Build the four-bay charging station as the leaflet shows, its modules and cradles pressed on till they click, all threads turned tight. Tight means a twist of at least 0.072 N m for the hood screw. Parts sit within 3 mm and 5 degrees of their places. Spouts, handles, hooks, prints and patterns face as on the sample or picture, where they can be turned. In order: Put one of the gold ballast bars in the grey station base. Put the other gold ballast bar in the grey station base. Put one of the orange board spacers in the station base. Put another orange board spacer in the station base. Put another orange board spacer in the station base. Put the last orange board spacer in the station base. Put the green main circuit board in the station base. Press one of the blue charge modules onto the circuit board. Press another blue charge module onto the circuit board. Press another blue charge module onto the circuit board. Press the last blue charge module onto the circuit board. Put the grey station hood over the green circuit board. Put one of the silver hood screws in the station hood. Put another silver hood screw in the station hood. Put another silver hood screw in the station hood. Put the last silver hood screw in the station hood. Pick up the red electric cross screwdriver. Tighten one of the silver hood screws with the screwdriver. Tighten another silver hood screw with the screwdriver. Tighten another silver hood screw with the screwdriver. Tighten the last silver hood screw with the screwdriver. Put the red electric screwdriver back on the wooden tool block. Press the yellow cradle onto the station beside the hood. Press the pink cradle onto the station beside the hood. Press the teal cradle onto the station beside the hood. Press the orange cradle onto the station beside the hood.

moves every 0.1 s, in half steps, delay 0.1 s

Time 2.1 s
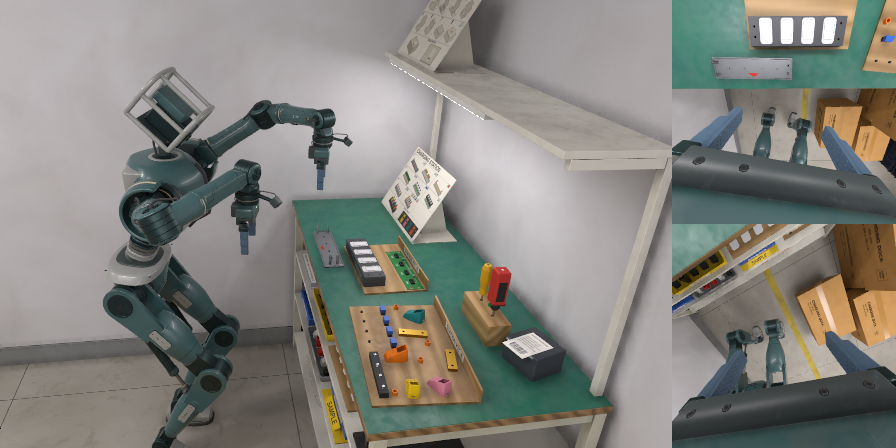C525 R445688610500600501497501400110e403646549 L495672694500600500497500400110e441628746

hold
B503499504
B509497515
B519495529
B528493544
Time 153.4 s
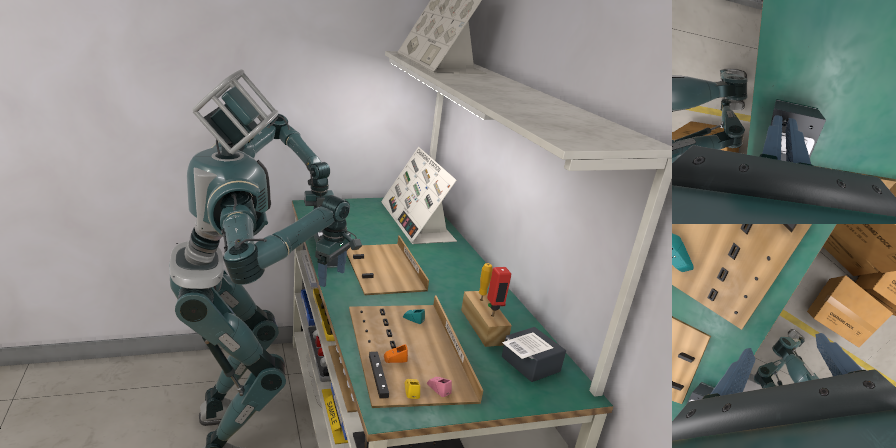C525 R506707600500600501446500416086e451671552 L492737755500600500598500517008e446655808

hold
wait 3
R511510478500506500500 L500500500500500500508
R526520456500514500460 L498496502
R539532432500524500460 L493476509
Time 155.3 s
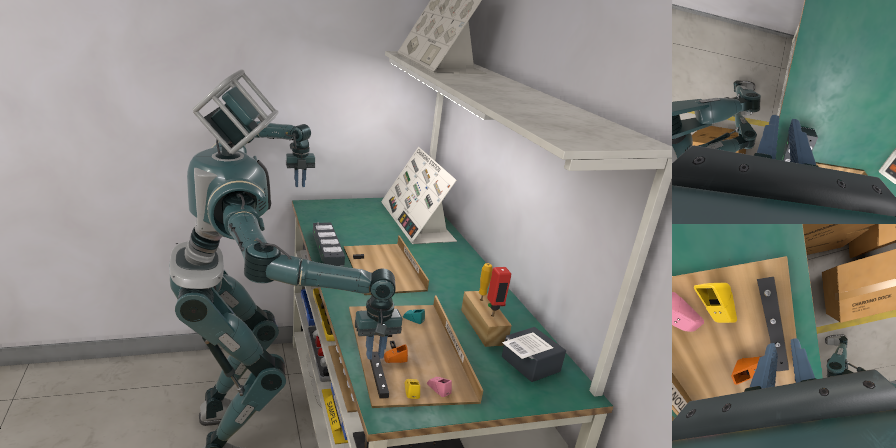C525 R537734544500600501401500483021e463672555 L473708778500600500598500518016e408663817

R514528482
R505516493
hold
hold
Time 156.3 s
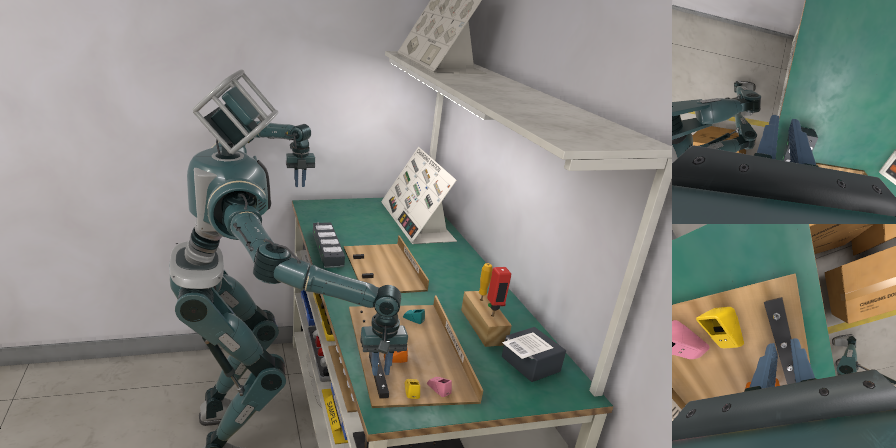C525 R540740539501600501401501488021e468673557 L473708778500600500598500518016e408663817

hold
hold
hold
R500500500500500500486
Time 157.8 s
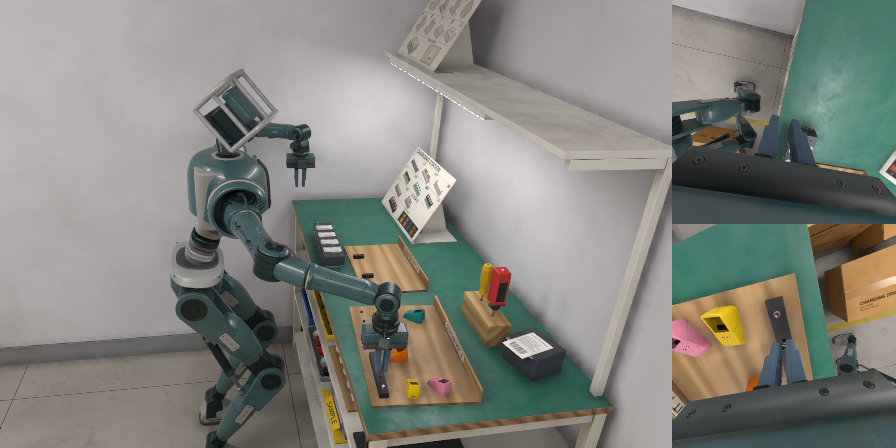C525 R540737540501600501401501489008e468672557 L473708778500600500598500518016e408662817

R485492567
R479488598500498500500
R472486619
R471490625
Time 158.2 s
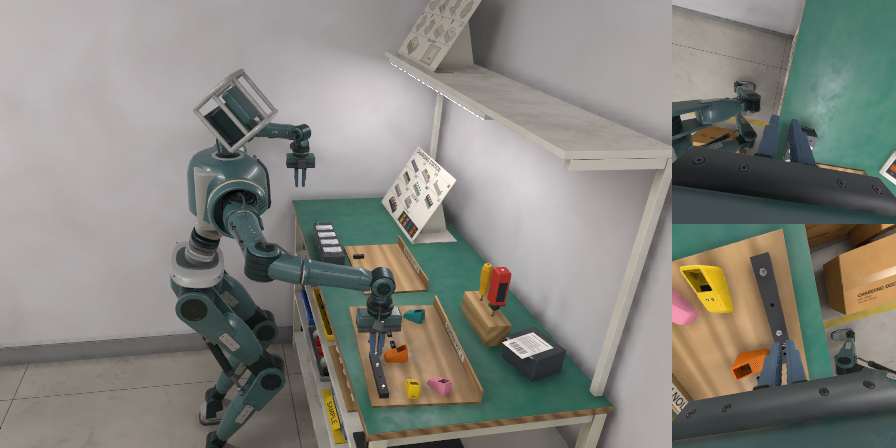C525 R536735556501600500401501488008e462671555 L473708778500600500598500518016e408662817

R471494625
R471496625502498502500
R471496627
R471496627
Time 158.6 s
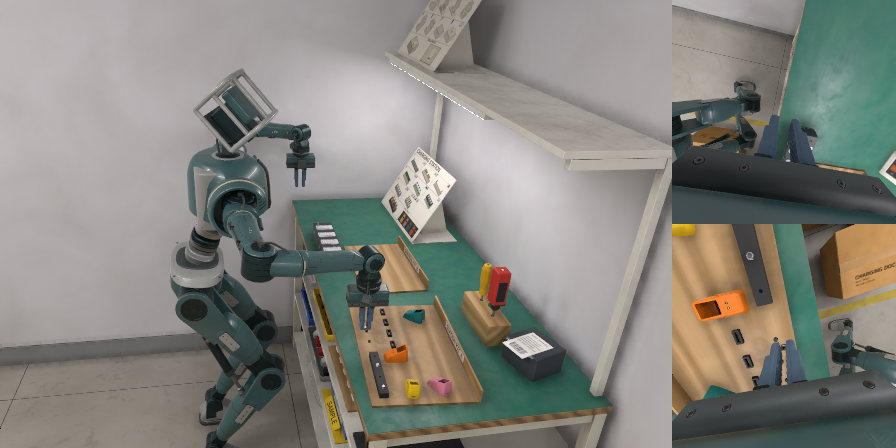C525 R530733582501600501401501487008e460671554 L473708778500600500598500518016e408662817

R471496627500498500500
R473494625500496500500e549496519 Le500500498
R473494625e558494526
R473492625e564494536
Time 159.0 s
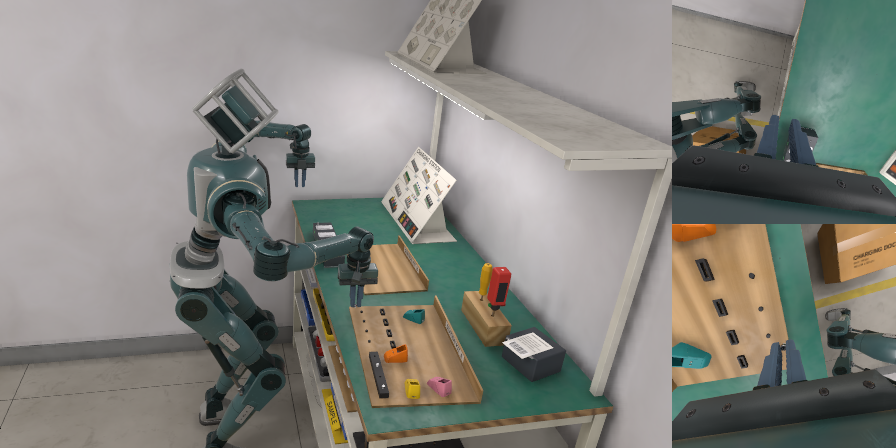C525 R524732608500600500401500486008e468671557 L473708778500600500598500518016e408662817

R471496625502498502500e571492545
R473494625
R473494625
R471494625500498500500
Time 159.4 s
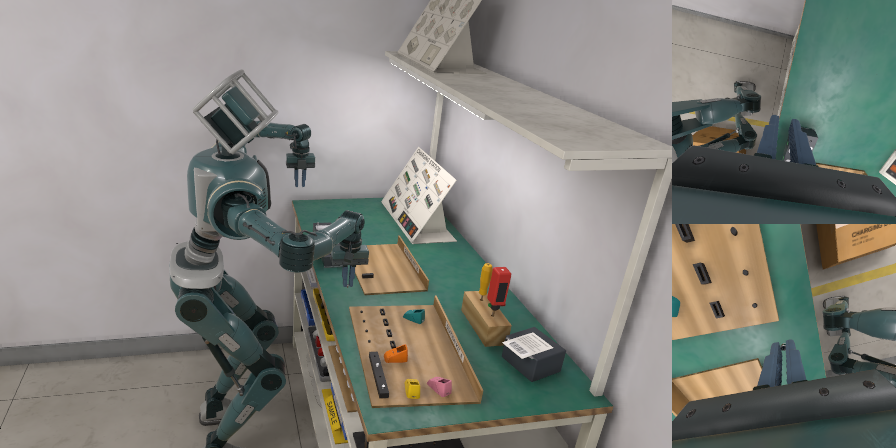C525 R518731634500600500401500485008e483670566 L473708778500600500598500518016e408663817

R471496625
R471494625502498500500e576492596
R473494625e569492603
R475494625502498500500e560490613
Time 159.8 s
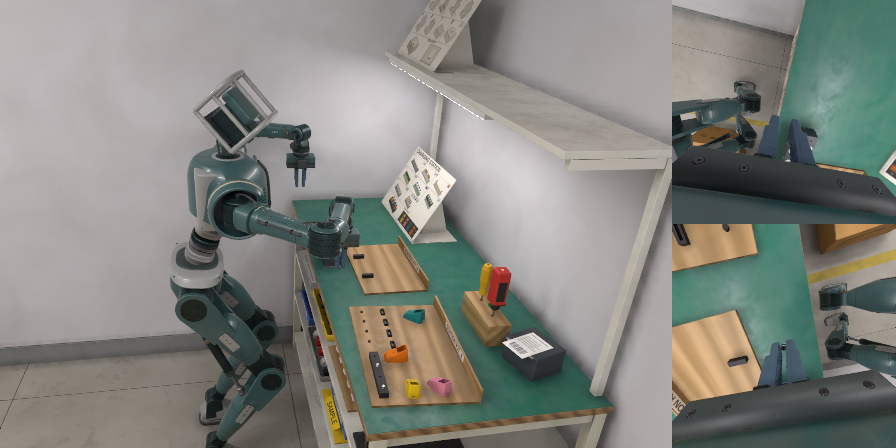C525 R512730660500600500401500483008e500669584 L473708778500600500598500518016e408663817

R474496621e550496614 Le498500500
R475496611
R479500592
R482512571
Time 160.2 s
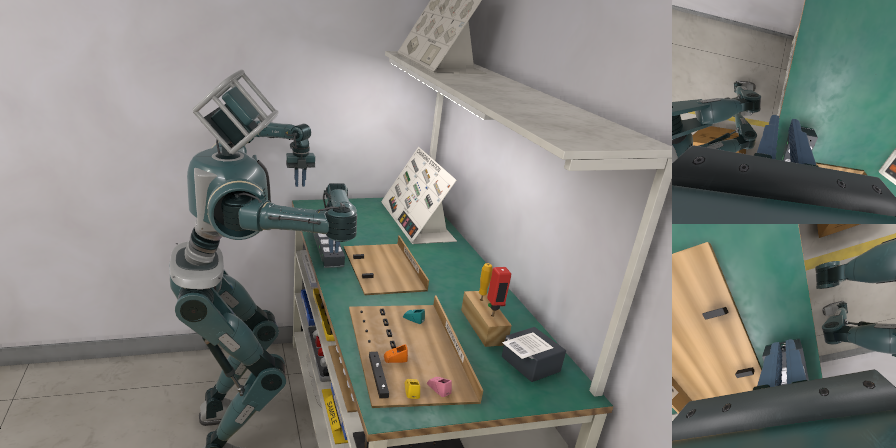C525 R507729684499600500402499483008e511667607 L473708778500600500598500518016e408662817

R490514546
R495518525500498500500
hold
R500506502
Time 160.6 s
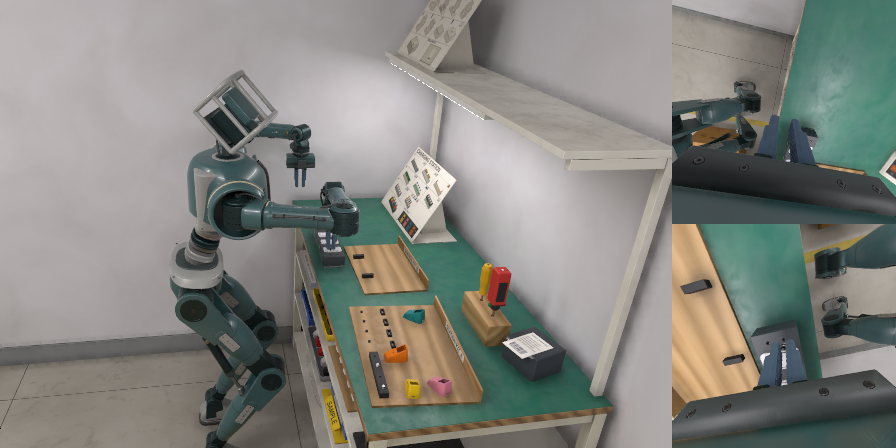C525 R505732693499600500402499482008e513669619 L473708778500600500598500518016e408662817

hold
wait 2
R500504500
R500508500
R500512500
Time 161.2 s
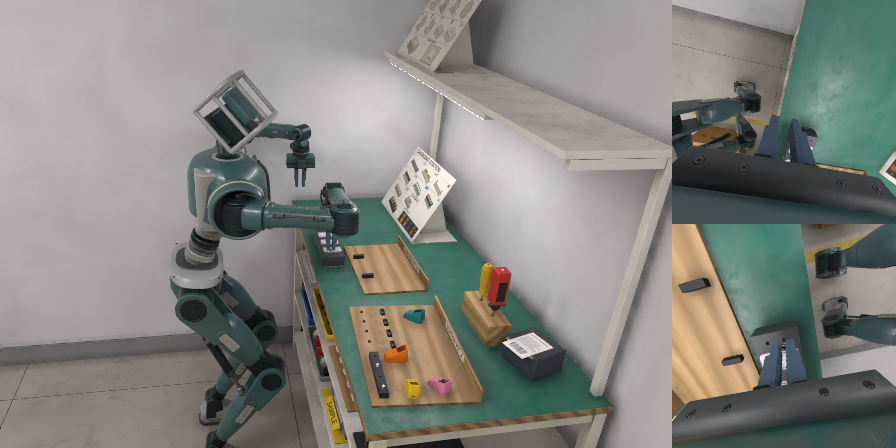C525 R505733693499600500402499482008e513670619 L473708778500600500598500518016e408662817

R500512502
R500512502
R500512500
R500512500
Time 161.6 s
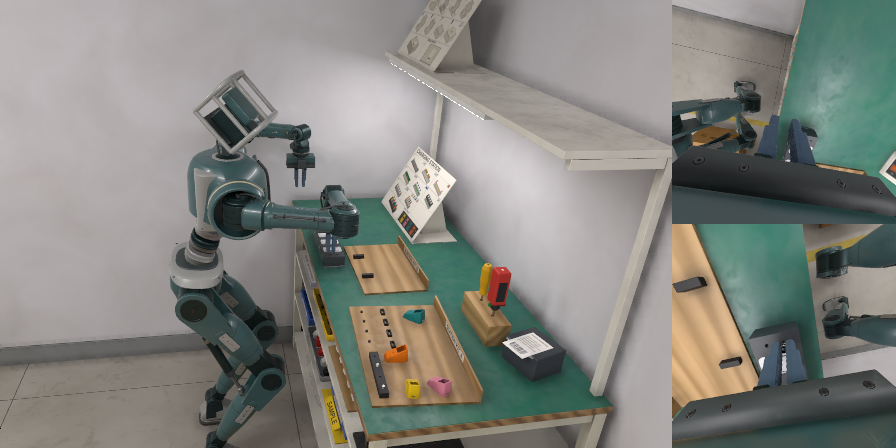C525 R505735693499600500402499482008e513671619 L473708778500600500598500518016e408662817

R500512500
R500510500
R500500500
hold
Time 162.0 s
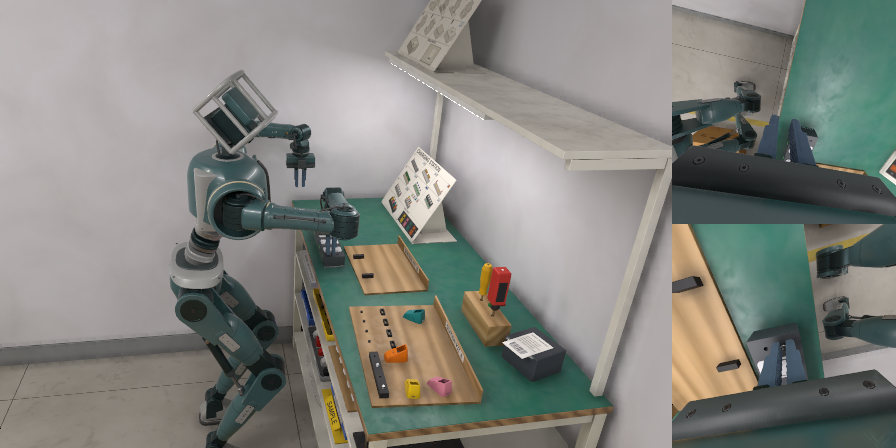C525 R505737693499600500402499482008e513672619 L473708778500600500598500518016e408662817

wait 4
R500500500500500500508
hold
hold
hold
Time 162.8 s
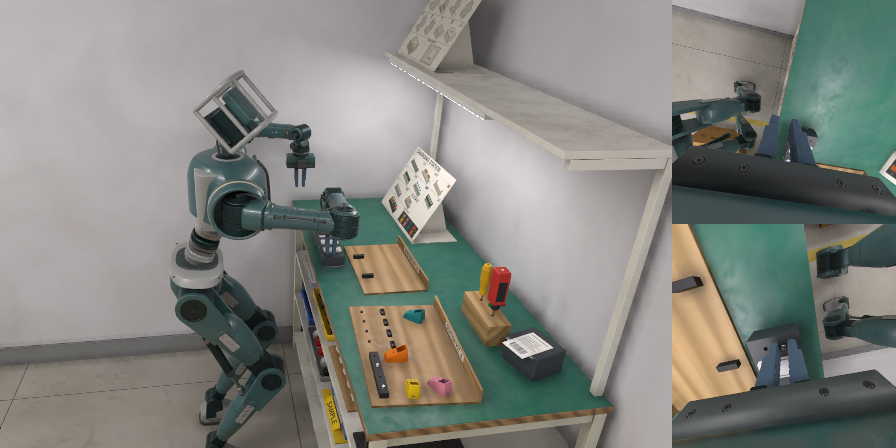C525 R505737693499600500402499482016e513672619 L473708778500600500598500518016e408662817

hold
R502486488
R506468469500500500504
R513466438
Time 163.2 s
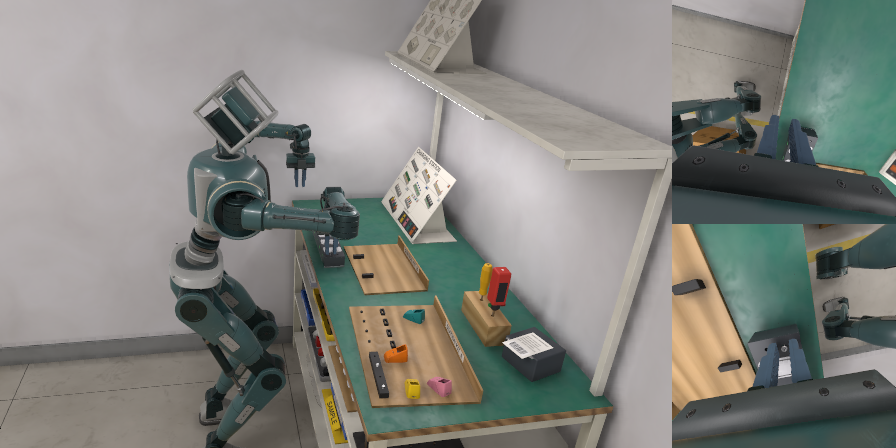C525 R505735691499600500402499482020e513672618 L473708779500600500598500518016e408662817

R519480406
R524494386500502500500
R528500379
R527504377500502502500
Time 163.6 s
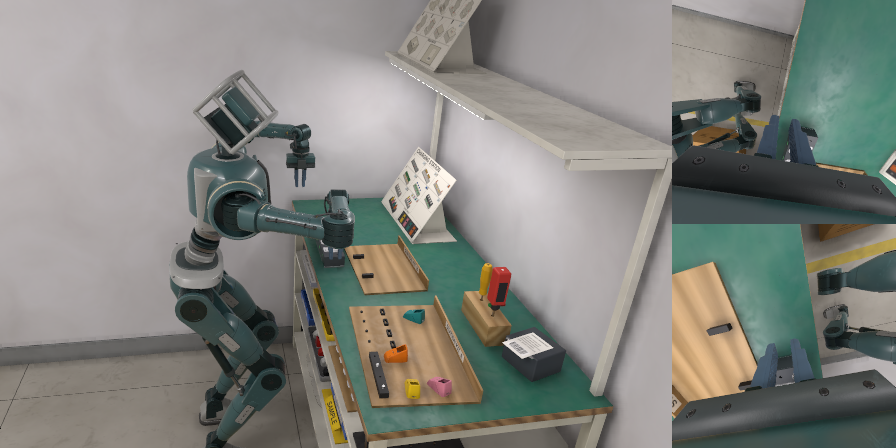C525 R509731672500600501402500482020e509669600 L473708778500600500598500518016e408663817

R525504377
R525504377
R527504377498502500500e421498410
R527504377e418496421
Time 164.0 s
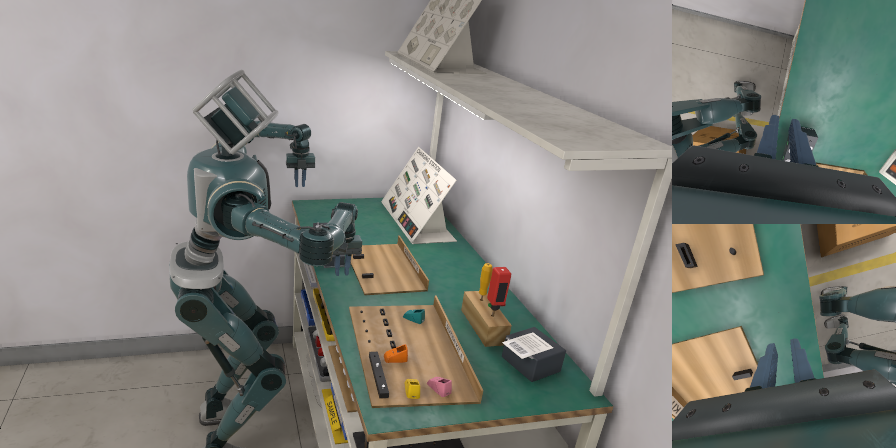C525 R514732649499600502401499483020e495671577 L473708778500600500598500518016e408663817

R527504377e418500431
R527504377500502500500e419504443
R527504377
R527504377498502498500
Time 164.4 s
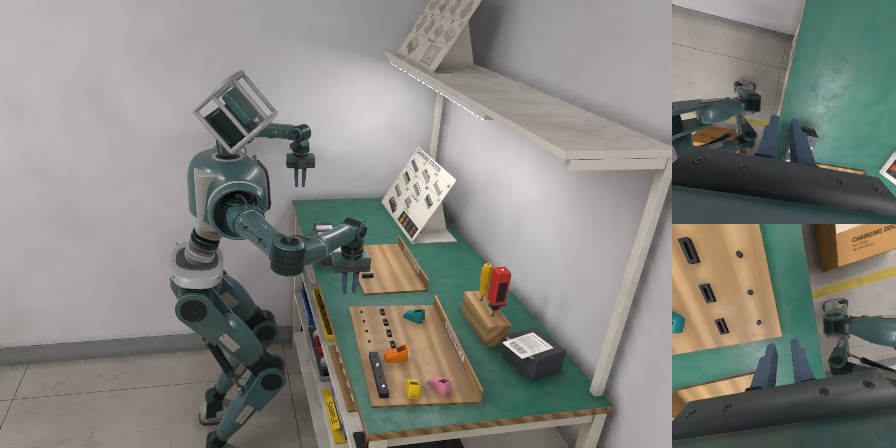C525 R520733624499600502401499484020e477671562 L473708778500600500598500518016e408663817

R525504377498502498500
R527504377
R527504377500502500500
R527504377
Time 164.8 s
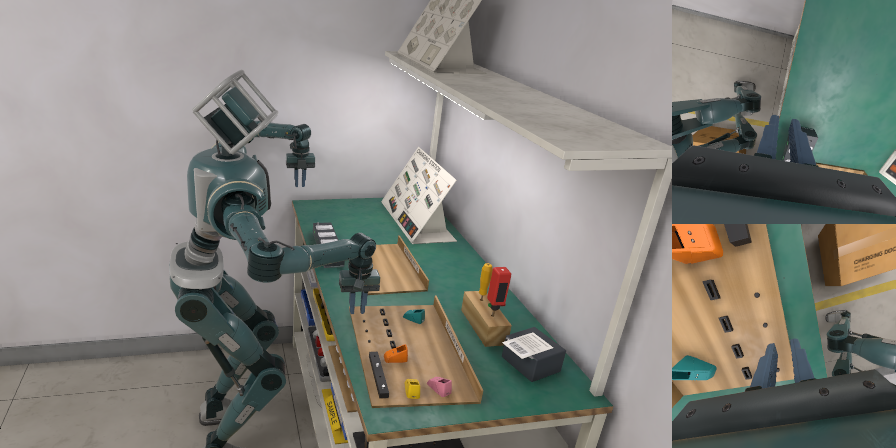C525 R526734595500600502401500486020e464672555 L473708778500600500598500518016e408663817

R527504377498502500500
R527504377498502500500
R525504377
R527504377
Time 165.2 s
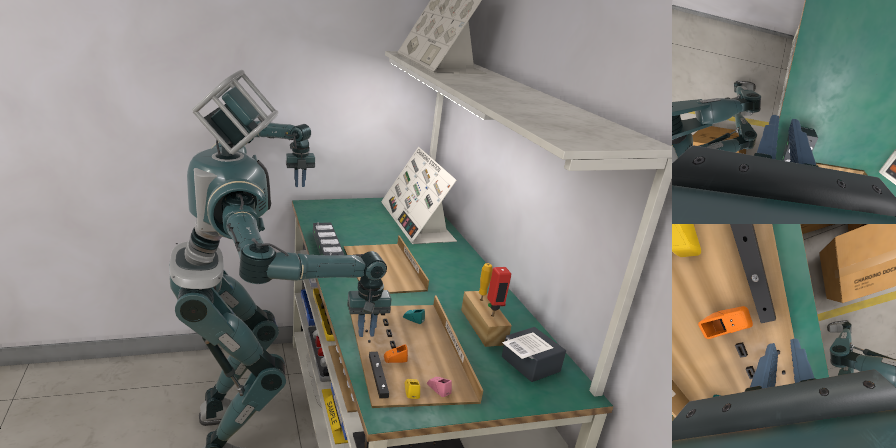C525 R532735569500600502401500487020e459672554 L473708778500600500598500518016e408663817

R528504379500502500500
R528504385
R525506391
R521510406498500498500e545498518 Le500502500
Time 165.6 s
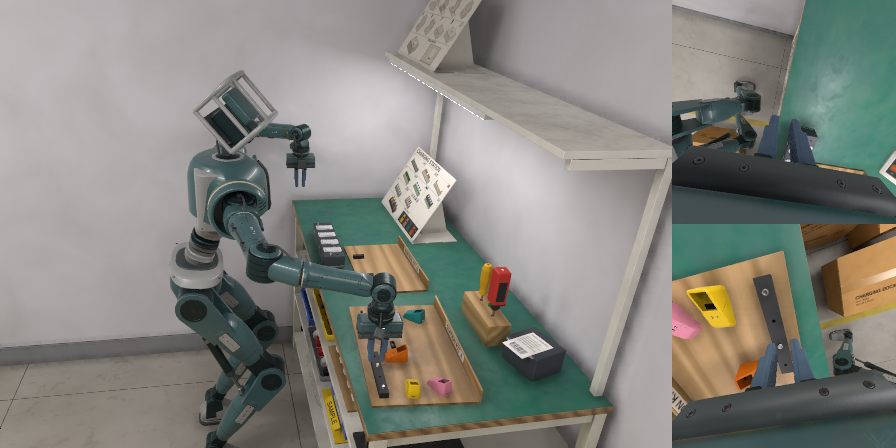C525 R538735544500600502401500489020e463672555 L473708778500600500598500518016e408663817

R518514425
R515516451
R509520475498500500500
R505514489
